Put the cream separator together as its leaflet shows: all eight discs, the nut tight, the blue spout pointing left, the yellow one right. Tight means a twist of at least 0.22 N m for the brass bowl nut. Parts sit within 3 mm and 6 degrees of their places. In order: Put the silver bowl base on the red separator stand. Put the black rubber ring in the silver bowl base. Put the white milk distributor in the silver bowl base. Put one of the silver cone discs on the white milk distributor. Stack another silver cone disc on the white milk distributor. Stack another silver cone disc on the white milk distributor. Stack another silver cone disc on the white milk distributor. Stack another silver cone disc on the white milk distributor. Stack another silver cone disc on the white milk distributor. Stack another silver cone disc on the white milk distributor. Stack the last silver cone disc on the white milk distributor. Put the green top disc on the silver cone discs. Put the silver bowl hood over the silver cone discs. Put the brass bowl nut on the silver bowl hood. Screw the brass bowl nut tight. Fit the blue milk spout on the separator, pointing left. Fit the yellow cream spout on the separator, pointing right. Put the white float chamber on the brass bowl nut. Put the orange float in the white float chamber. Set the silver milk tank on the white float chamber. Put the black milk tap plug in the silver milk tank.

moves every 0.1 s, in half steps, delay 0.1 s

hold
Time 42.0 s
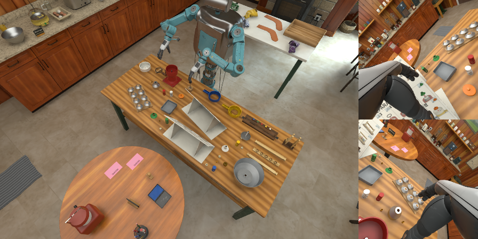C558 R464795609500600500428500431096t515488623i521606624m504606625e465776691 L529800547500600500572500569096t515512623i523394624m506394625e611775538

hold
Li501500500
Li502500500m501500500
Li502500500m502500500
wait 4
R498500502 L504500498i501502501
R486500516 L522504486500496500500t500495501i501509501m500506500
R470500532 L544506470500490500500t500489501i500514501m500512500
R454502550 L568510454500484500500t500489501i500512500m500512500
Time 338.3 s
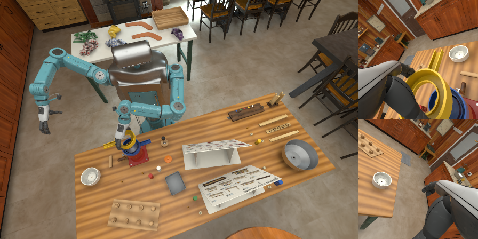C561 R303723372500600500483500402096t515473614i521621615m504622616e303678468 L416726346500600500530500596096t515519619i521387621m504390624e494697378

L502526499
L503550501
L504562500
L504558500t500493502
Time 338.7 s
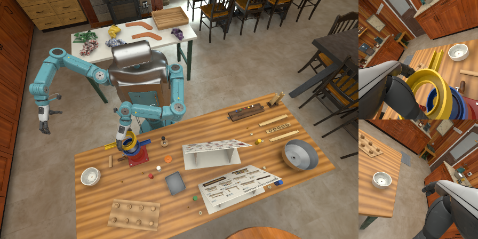C561 R303723372500600500483500402096t515473614i521621615m504622616e303678468 L416732346500600500529500596096t515519619i521387621m504391624e495700378

L503536501
hold
L500500500
hold
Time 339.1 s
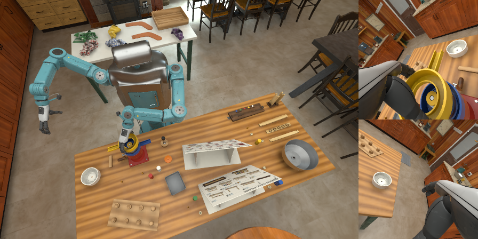C561 R303723372500600500483500402096t515473614i521621615m504622616e303678468 L417740346500600500530500596096t515519619i521387621m504391624e496705378

hold
L498522501502500503500
L497544502502502508500
L497552502502502508500
L498544501
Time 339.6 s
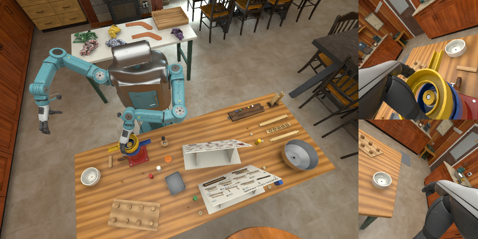C561 R303723372500600500483500402096t515473614i521621615m504622616e303678468 L416744347497600501530500595096t515519619i521387621m504391624e497709378

L498534501e504512502
L500522500
hold
hold
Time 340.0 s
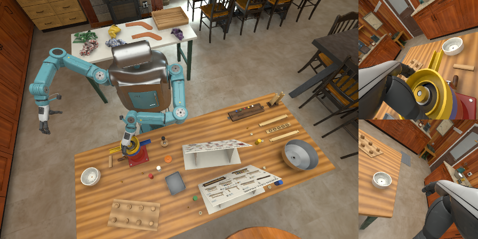C561 R303723372500600500483500402096t515473614i521621615m504622616e303678468 L416752347496600501530500595096t515519619i521387621m504391624e498712379

hold
hold
L500500500t502495502i499511504m500505501
Lt499498500i500504501m500502500
Lt499500500i500499500m500499500
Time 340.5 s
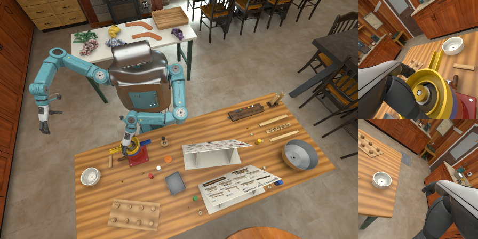C561 R303723372500600500483500402096t515473614i521621615m504622616e303678468 L416752347496600501530500595096t517520619i521387621m504391624e499713379

Lt499501499i500498499m500498499
Lt500502499i500499499m500498499
Lt498502499i500500499m500498498
Lt499504497i500494494m500493495
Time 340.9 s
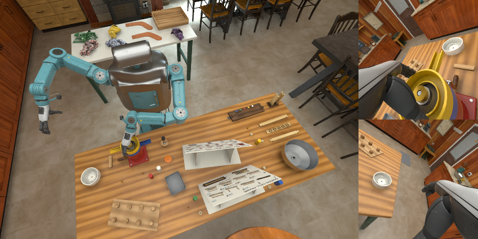C561 R303723372500600500483500402096t515473614i521621615m504622616e303678468 L416752346496600501530500595096t516522618i521385620m504389623e499713379

Lt501508494i500491492m500491494
Lt500507494i500489491m500492495
Lt500502498i500497497
Lt500498501i500502501
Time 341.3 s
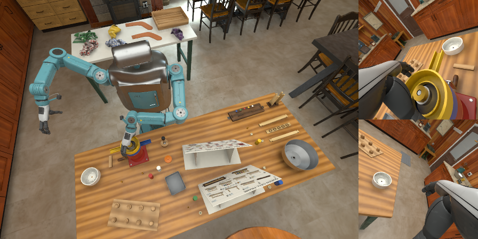C561 R303723372500600500483500402096t515473614i521621615m504622616e303678468 L416752347496600501530500595096t515530612i522375612m504380617e499713379

hold
hold
hold
Lt499502499i500498499m500498498
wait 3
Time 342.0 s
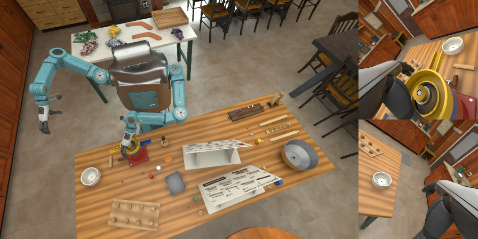C561 R303723372500600500483500402096t515473614i521621615m504622616e303678468 L416752347496600501530500595096t515529613i521377613m504377614e499713379

hold
L503492501
L504484502
hold
L501496502
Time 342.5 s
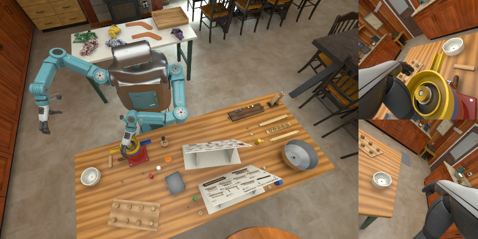C561 R303723372500600500483500402096t515473614i521621615m504622616e303678468 L417750347496600501530500595096t515529613i522377613m504377614e499712379

L500500500
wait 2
L500512500499500494500
L500522500497500490500t501497502i500504503m500502502
L498516501t501493504i500510506m500508506
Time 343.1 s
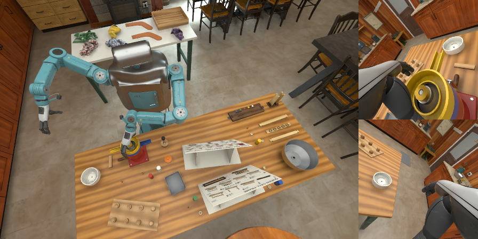C561 R303723372500600500483500402096t515473614i521621615m504622616e303678468 L417751347498600501530500595096t515529613i521377613m504377614e498712379

Lt500488507i500513509m500512508
Li500512508m500512508
Lt500497502i500504502m500501500
Lt500502498i499503500
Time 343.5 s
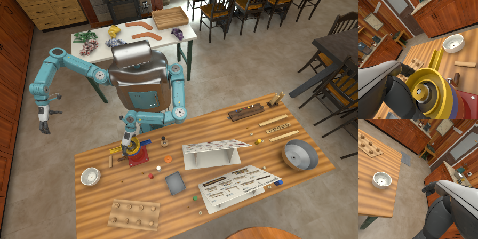C561 R303723372500600500483500402096t515473614i521621615m504622616e303678468 L417752347500600499530501595096t515522618i522384620m504388623e497712379

Li499503500
Lt500500499i500502499
Li500501498
Lt500495503i500507502m500505503
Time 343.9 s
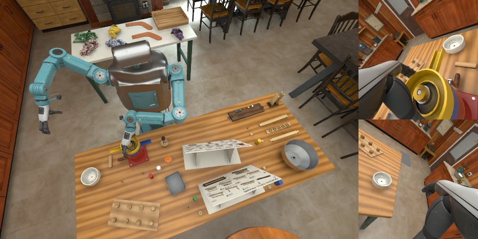C561 R303723372500600500483500402096t515473614i521621615m504622616e303678468 L417752347500600499530501595096t515524616i521387621m504385620e497712379

Lt500494503
Lt500493503i500506503m500505502
Lt500493503i500507503m500503501
L500502500t501493503i500508503m500503501
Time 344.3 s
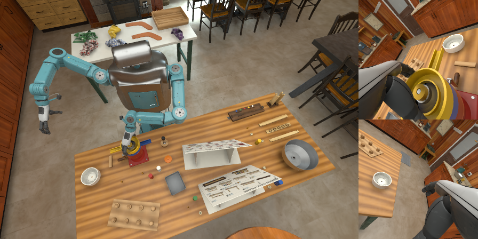C561 R303723372500600500483500402096t515473614i521621615m504622616e303678468 L417752347500600500530500595096t515520618i521388621m504390622e497712379

Lt501492503i500509503
L500500500t501491503i500510504m500503501
L500496500t500491503i499511504m500504501
L500488500t500490503i499512504
L500482500
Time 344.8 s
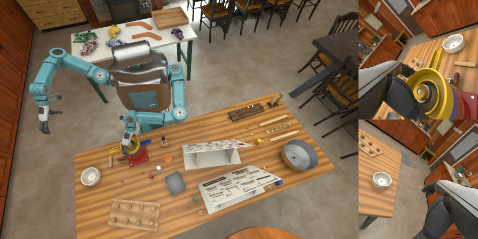C561 R303723372500600500483500402096t515473614i521621615m504622616e303678468 L417752347500600500530500595096t516519619i521387621m504390623e497712379

L500480500t499490503i499514504m500505501
hold
L499494498
Li500512504
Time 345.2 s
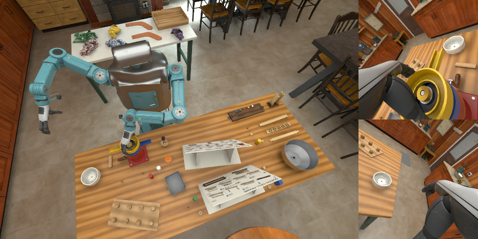C561 R303723372500600500483500402096t515473614i521621615m504622616e303678468 L417749347500600500530500595096t515519619i521388621m504390623e497710379

hold
hold
L500506500501498502500
L499514498502498503500
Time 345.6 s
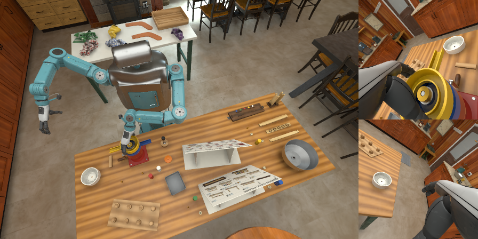C561 R303723372500600500483500402096t515473614i521621615m504622616e303678468 L417749347500600500530500595096t515519619i522388621m504390623e497710379

L499516498
L500514500
hold
L500502500
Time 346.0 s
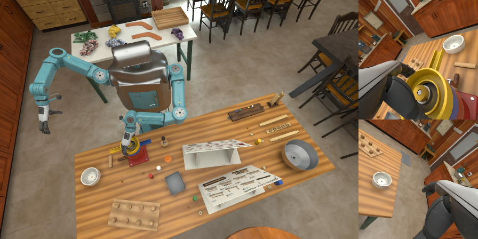C561 R303723372500600500483500402096t515473614i521621615m504622616e303678468 L417752347498600501530500596096t515519619i522388621m504390623e497712379

hold
Lt499491502i499513504
hold
L500500500t499496501i500507502m500503500
Lt500501500i501500500m500501500
Lt500502499i500499499m500499499
Lt500502499i500499499m500499499
Lt500502499i500498499m500498499
